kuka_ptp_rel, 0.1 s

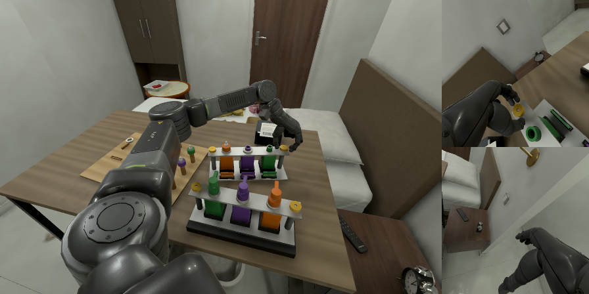R joints 15 119 15 121 108 -67 38, 365 -335 1190, 0 0 -100, 100 0 0, 96, tips 15 -12 123, 21 106 124, 4 106 125, -13 107 122, -28 104 102. L joints 82 60 -75 72 108 -66 -44, 554 371 968, 0 0 -100, -64 77 0, 34, tips 15 -22 124, 24 -71 125, 6 -71 125, -10 -40 66, -22 -39 60. Torso joints 294. Base. Head 54 37. Camera 63 70 1397, 44 65 -62, 81 -59 -3

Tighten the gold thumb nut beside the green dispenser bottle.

L: PTP_REL {A1 1.23, A2 1.49, A3 -2.29, A4 4.09, A5 -5.91, A6 3.18, A7 12.22}
L: GRIP(33.9)
